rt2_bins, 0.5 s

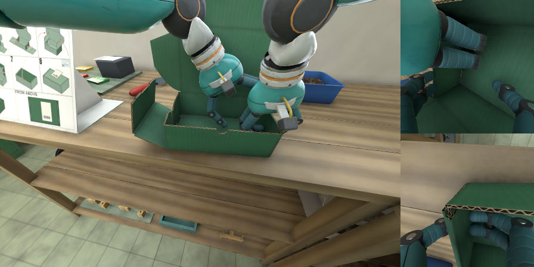R 451 -131 28, 21 -20 -96, 0 98 -20, 6, tips 0 -13 127, 12 10 128, -12 9 129. L 497 -75 55, 11 -55 -83, -10 82 -56, 93, tips 0 51 146, 12 -60 145, -12 -59 145. Base. Head 4 40. Camera 190 7 241, 76 5 -65, 7 -100 0

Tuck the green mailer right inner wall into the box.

0 128 130 134 171 128 128 255 128 128 128 128 128 128 128 128 128 128 124 158 128 128 128 122 128 128 128 128 133 127 128 133 127 128 128 128 128 128
